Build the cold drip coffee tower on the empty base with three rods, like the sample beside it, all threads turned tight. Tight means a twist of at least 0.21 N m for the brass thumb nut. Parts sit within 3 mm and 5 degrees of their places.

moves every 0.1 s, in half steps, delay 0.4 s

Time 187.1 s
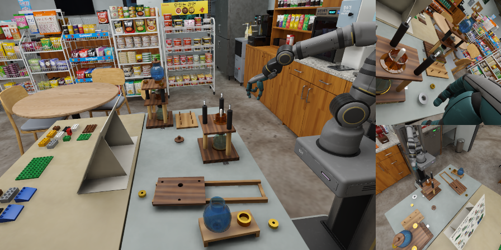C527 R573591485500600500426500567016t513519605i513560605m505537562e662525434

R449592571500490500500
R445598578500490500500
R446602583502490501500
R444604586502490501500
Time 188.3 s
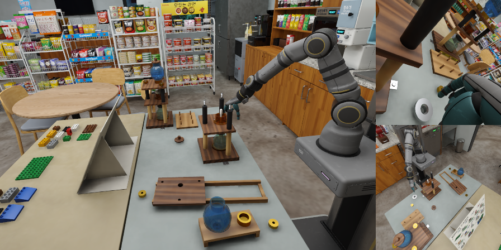C527 R551632517501600500417501555047t513499605i513580606m505537562e616536460

R485522518
R493510508
hold
hold
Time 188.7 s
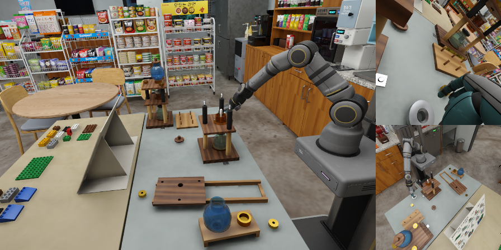C527 R545642525501600500415501552046t513499605i513580606m505537562e610545470

hold
R498518499i500499500
R500536500t500507501i500492501m500500499
R500546500502498501500t500501500i500499500m500500501
R500542500t500505500i500495500m500499500
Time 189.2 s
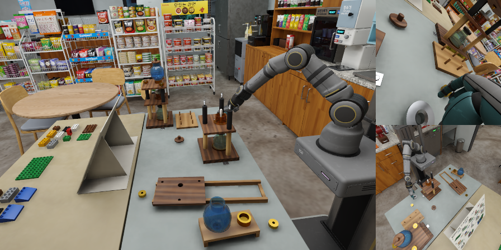C527 R545644526500600500415501552046t513499605i513580606m505537562e610547471

R498528499t500514500i500486500m500500498
R498514499499500502500t500499500i500499500m500501500
R498504499t500495499i500506499m500500501
Rt500493499i500509499
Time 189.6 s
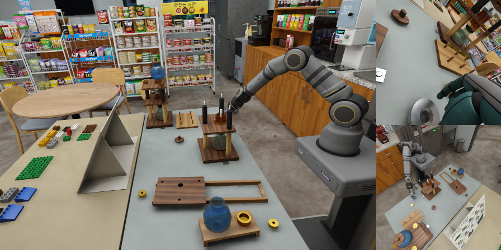C527 R545649526500600500414500551042t513502605i513576606m505537562e610550475

hold
Rt500499500i500502500
hold
Rt500503500i500497500
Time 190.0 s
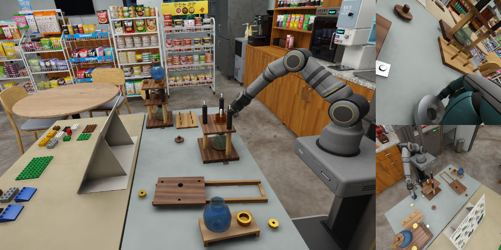C527 R544652526500600500414499551040t513503605i513575606m505537562e611551477

Rt500504500i500495500
hold
Rt500504500i500495500
Ri500495500
Rt500503500i500495500
Rt500503500i500495500
Rt500499500i499500500
Rt500503500i500495500m500500499
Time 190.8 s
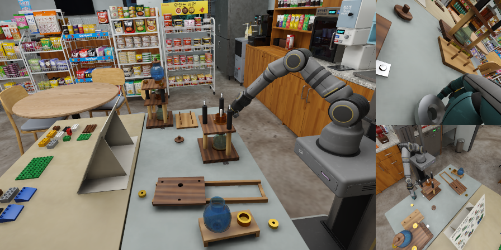C527 R544652526499600500414499551035t513506605i513571605m505536563e611551477

Rt500509500i501490500m500500497
R500496500t501514499i502486499
R500480500m500500497
R500458500t501515499i501486498m500500497
R500428500
R500404500m500500497
R500386500
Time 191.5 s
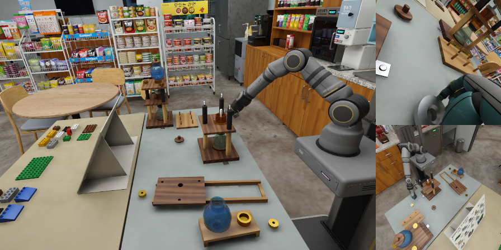C527 R544651526499600500414499551033t513507605i513568606m505536560e611551477

R501378498
R500376500m500500498
R500380500
R500394500
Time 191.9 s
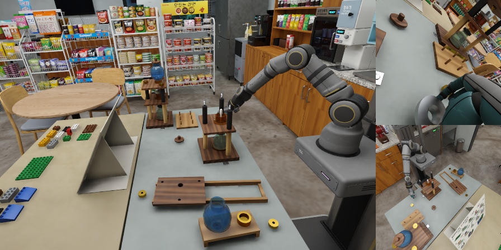C527 R544642526499600500414499551032t513507605i513568606m505536557e611546472

R500412500m500501498
R500436500
R500454500
R500472500
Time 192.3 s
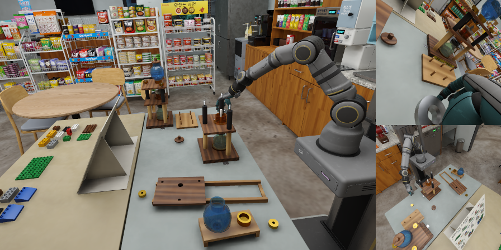C527 R545620526499600500414499551032t513507605i513568606m505536555e613537461

hold
hold
hold
hold
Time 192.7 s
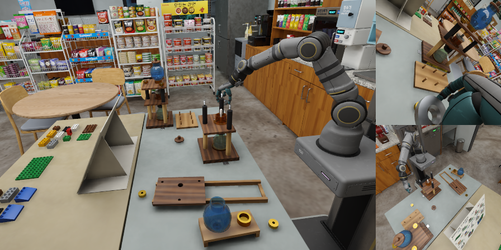C527 R545610526499600500414499551033t513507605i513568606m505537553e615535458

B504500500
B515502500
B531504500
R492502497501500498500 B545506500
B554507500
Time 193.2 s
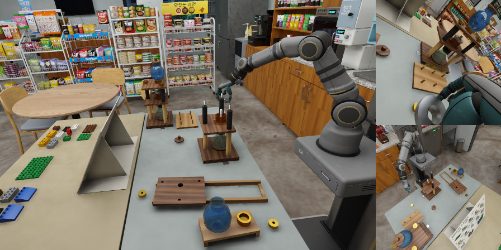C527 R545609526499600500414499551033t513507605i513568606m505537553e615535458

B558507500
B556507500
B548506500
B535504500
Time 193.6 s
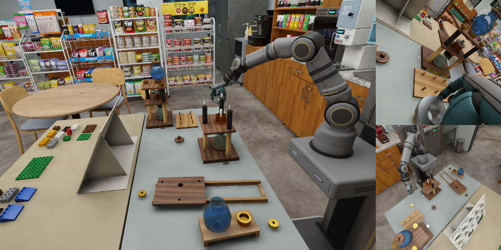C527 R534609524499600500414499551033t513507605i513568606m505537553e604535455

B519502500
hold
hold
hold
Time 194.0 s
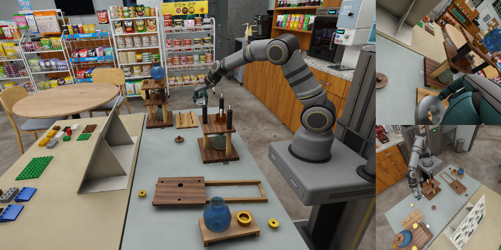C527 R509609517500600500414500551033t513507605i513568606m505537553e579535449

hold
R499498497
R510486484500502500500
R522468467500504500500
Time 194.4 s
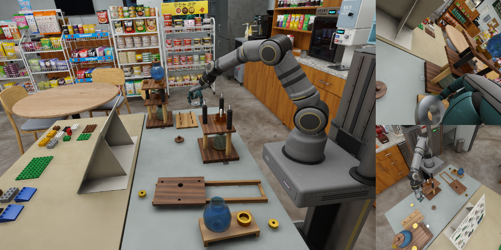C527 R507609517500600500414500551033t513507605i513568606m505537553e577535449

R538448446500508500500
R549430426500510500500
R558420414500512500500
R562416407498512499500
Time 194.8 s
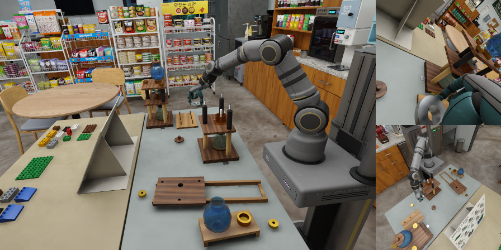C527 R508608516500600500414500552033t513507605i513568606m505537553e579534447

R564418408498512499500
R560424413498512499500
R551440429500512500500
R541462442
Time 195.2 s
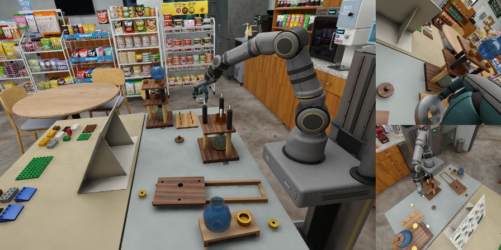C527 R516597504499600501417499556033t513507605i513568606m505537553e593526436

R534494451499508497500
R532522452499508497500
R532544450499508497500
R532552450500506500500
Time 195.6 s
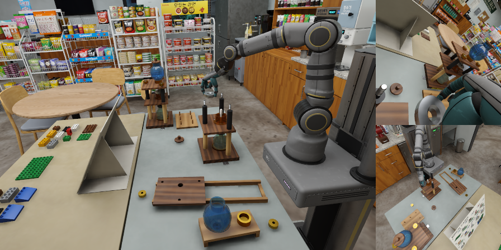C527 R524586492499600500421499561033t513507605i513568606m505537553e608524431

R528548457500506500500
R522538467
R513524481
hold
